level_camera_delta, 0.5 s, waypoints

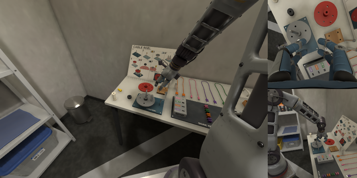R 171 368 499, -26 94 23, 67 1 74, 31, tips 18 -24 146, 18 23 146, -18 24 147, -18 -24 147. Base. Head -10 39. Camera 514, 0 63 78, 100 0 0

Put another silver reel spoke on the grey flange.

R557540541500541500501i500500500m500500500r500500499 B500500500
